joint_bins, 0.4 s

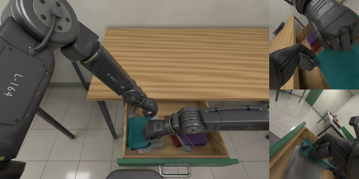R joints 69 57 -108 135 58 -31 -3, 289 -65 780, 1 11 -99, 6 99 11, 2, tips 14 34 104, 18 50 107, 1 46 106, -10 40 103, -23 40 92. L joints 114 -5 -148 106 -56 -3 166, 391 -64 780, -1 9 -100, -8 99 9, 4, tips 16 -34 103, 19 -50 107, 8 -49 106, -10 -40 102, -23 -41 92. Torso joints 656. Base. Head 0 52. Camera 128 -1 1318, 61 0 -79, 0 -100 0

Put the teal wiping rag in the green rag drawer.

130 143 113 119 151 152 87 0 128 128 128 128 128 128 128 128 128 128 128 128 128 128 128 119 110 128 109 137 133 130 0 128 128 128 128 128 128 128 128 128 128 128 128 128 128 128 128 128 128 128 128 128
